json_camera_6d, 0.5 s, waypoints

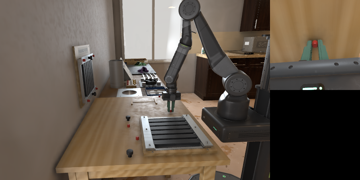R 231 129 1101, 3 96 29, 100 -4 3, 14. Base. Camera 464, -3 -96 -29
{"arm": {"position": [0.231, 0.129, 1.101], "rotation": [-0.039, -0.285, 0.958, 0.999, -0.037, 0.030], "gripper": 0.014}, "base": [0.000, 0.000, 0.000]}

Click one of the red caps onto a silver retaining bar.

{"arm": {"position": [0.250, 0.098, 1.061], "rotation": [-0.030, -0.288, 0.957, 0.999, -0.035, 0.021], "gripper": 0.000}, "base": [-0.001, 0.001, 0.000]}
